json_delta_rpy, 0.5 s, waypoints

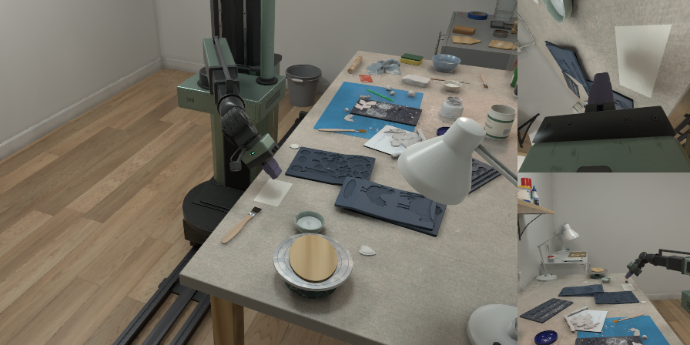R 525 439 76, 0 68 -73, 0 -73 -68, 0. Base. Camera 1556 840 792, -77 -34 -54, -41 91 1

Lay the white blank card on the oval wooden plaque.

{"arm": {"position": {"x": -0.2, "y": 0.2, "z": -37.1}, "rotation": {"roll": 1.1, "pitch": 0.0, "yaw": 0.0}}}
